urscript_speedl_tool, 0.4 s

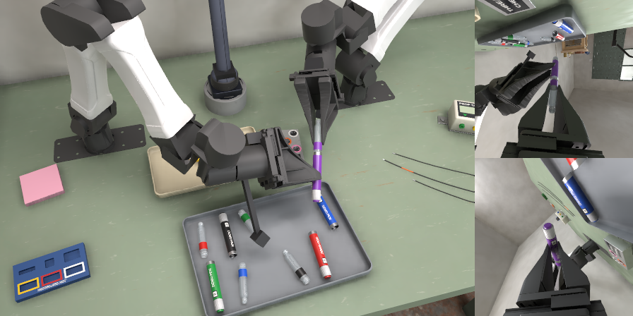R 126 614 443, 94 17 30, -29 85 43, 14. L 141 588 512, -16 21 -97, 94 -28 -21, 14. Camera 714, -1 78 62, 100 1 0

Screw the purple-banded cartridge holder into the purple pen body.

speedl(in_tool([0.002, -0.001, 0.000, 0.00, 0.01, -0.01]), a=5) # right
rq_move(240) # right
speedl(in_tool([-0.002, 0.010, 0.004, 0.48, -0.04, 1.90]), a=5) # left
rq_move(242) # left
